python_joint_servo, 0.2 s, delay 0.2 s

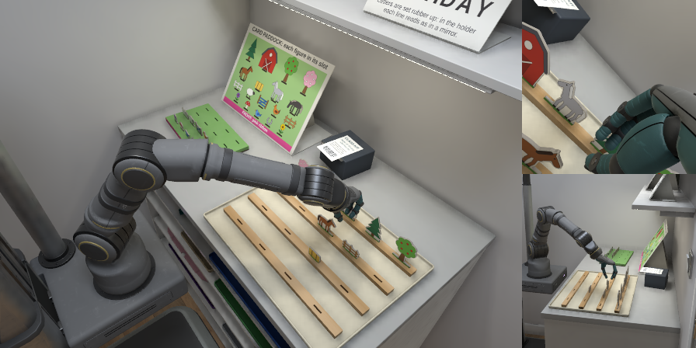R joints 47 25 12 84 31 40 -56, 529 -267 103, 9 0 -100, 100 -2 9, 15, tips 13 26 105, 17 53 105, 3 53 106. Torso joints 455. Base. Camera 37 -617 769, 43 59 -68, 80 -59 -1
arm.servo_j([0.828, 0.436, 0.201, 1.473, 0.536, 0.702, -0.975])
arm.gripper.move(0.015)
arm.move_thumb(0.013, 0.026, 0.105)
arm.move_index(0.017, 0.053, 0.105)
arm.move_middle(0.003, 0.053, 0.106)
torso.move(0.455)
base.move(0.000, 0.000, 0.000)

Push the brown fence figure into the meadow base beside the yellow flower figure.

arm.servo_j([0.925, 0.548, 0.212, 1.420, 0.589, 0.707, -1.119])
arm.move_middle(0.003, 0.054, 0.106)
